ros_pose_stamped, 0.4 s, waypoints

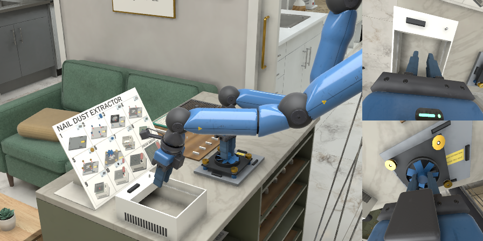R 455 -213 68, 0 0 -100, -79 -61 0, 26. L 717 34 131, 23 -20 -95, -64 -77 1, 24. Base. Camera 803 1247 864, -11 -91 -40, -99 13 -2
right_pose: {position: {x: 0.4547, y: -0.2135, z: 0.0679}, orientation: {x: -0.897, y: 0.442, z: 0.000, w: 0.002}}
right_gripper: {position: 0.0261}
left_pose: {position: {x: 0.7167, y: 0.0342, z: 0.1308}, orientation: {x: 0.929, y: -0.336, z: 0.147, w: 0.056}}
left_gripper: {position: 0.0239}
base: {forward: 0.0000, left: 0.0000, turn_left: 0.000}

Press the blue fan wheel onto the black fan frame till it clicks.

right_pose: {position: {x: 0.4548, y: -0.2135, z: 0.0685}, orientation: {x: -0.897, y: 0.442, z: 0.000, w: 0.002}}
right_gripper: {position: 0.0402}
left_pose: {position: {x: 0.7165, y: 0.0343, z: 0.1305}, orientation: {x: 0.929, y: -0.336, z: 0.147, w: 0.056}}
